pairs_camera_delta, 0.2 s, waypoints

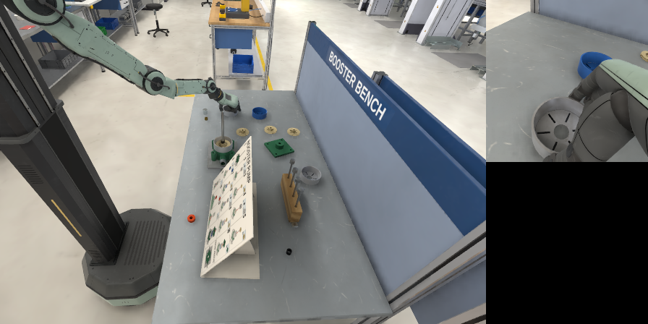R -79 -327 1479, -7 37 93, 100 -1 8, 62, tips 19 4 148, 20 117 151, 8 52 89, -13 49 79. Base. Camera 808, 4 -73 -68

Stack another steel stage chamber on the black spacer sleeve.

position x=+0 y=+0 z=+0 grip=-18 thumb thumb_x=+1 thumb_y=+26 thumb_z=+0 index index_x=+1 index_y=-24 index_z=+3 middle middle_x=+0 middle_y=+0 middle_z=-4 ring ring_x=+0 ring_y=+0 ring_z=-4 | base forward=+0 left=+0 turn_left=+0.0
